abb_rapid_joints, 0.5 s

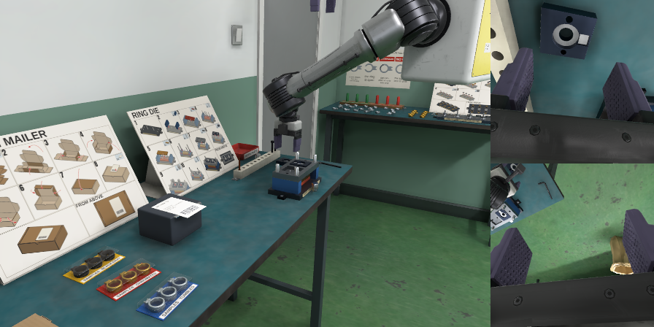R joints 123 24 -108 69 119 -98 42, 598 -170 1394, 0 0 -100, 0 -100 0, 94. L joints 54 24 -79 82 58 -81 -22, 525 108 876, -1 0 -100, -98 -19 1, 72. Torso joints 462. Base. Camera -418 1217 1271, 69 -65 -31, -68 -73 0
T_ROB_R: MoveAbsJ [123.3,24.4,-107.9,68.9,119.0,-98.1,41.7], vmax, fine, tool0;
T_ROB_R: g_MoveTo 94.0;
T_ROB_L: MoveAbsJ [53.8,24.4,-78.7,82.1,58.5,-81.3,-22.5], vmax, fine, tool0;
T_ROB_L: g_MoveTo 71.9;
Set_torso [461.6];
Set_base [0.0,0.0,0.0];

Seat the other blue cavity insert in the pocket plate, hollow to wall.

T_ROB_L: MoveAbsJ [53.1,22.2,-79.1,77.4,57.5,-79.0,-24.5], vmax, fine, tool0;
Set_base [0.0,0.1,0.0];
